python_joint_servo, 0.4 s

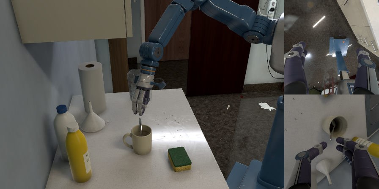R joints 142 47 85 -37 -30 -21, 620 -493 149, 42 4 -91, 89 18 42, 23, tips 0 -21 145, 12 20 146, -12 20 147. L joints 161 0 85 0 -75 90, 547 225 384, 0 0 -100, 0 -100 0, 126, tips 0 75 145, 12 -74 147, -12 -74 147. Torso joints 829. Camera 1310 17 707, -70 -51 -49, -57 82 -3
right.servo_j([2.480, 0.827, 1.491, -0.640, -0.525, -0.371])
right.gripper.move(0.023)
right.move_thumb(0.000, -0.021, 0.145)
right.move_index(0.012, 0.020, 0.146)
right.move_middle(-0.012, 0.020, 0.147)
left.servo_j([2.811, 0.000, 1.486, 0.000, -1.310, 1.571])
left.gripper.move(0.126)
left.move_thumb(0.000, 0.075, 0.145)
left.move_index(0.012, -0.074, 0.147)
left.move_middle(-0.012, -0.074, 0.147)
torso.move(0.829)

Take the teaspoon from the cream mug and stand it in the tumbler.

right.servo_j([2.401, 0.785, 1.480, -0.618, -0.441, -0.310])
right.gripper.move(0.024)
right.move_thumb(0.000, -0.021, 0.146)
right.move_index(0.012, 0.020, 0.147)
